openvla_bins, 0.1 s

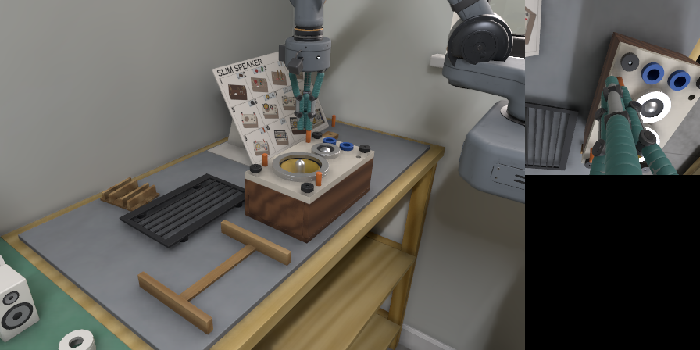R 103 -122 1013, 1 89 46, 94 -17 31, 8. Base. Camera 524, 0 -89 -47

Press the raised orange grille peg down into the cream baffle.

128 130 129 128 128 128 18 128 128 128
